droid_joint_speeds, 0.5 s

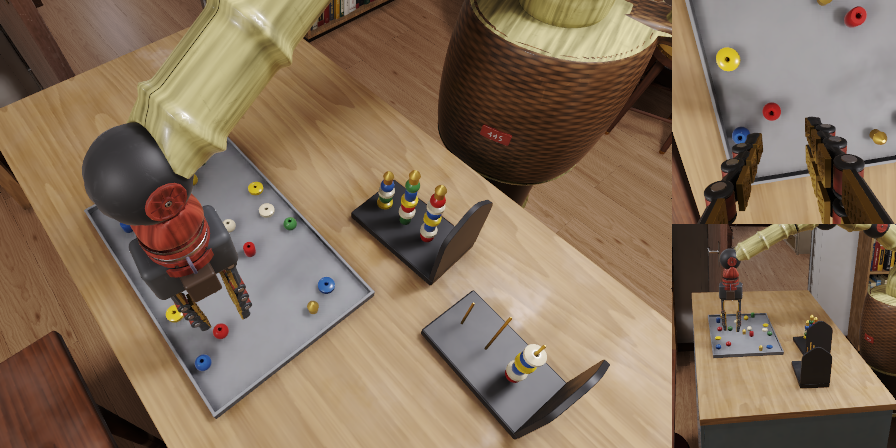R joints 12 54 17 48 0 62 -78, 804 -169 105, -2 0 -100, -91 42 2, 39. Torso joints 293. Base. Camera 920 93 668, -46 -31 -83, -55 84 0

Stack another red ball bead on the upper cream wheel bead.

[0.04, 0.13, -0.03, -0.10, 0.00, 0.00, -0.04, 0.71, 0.000, 0.000, 0.000, 0.000]
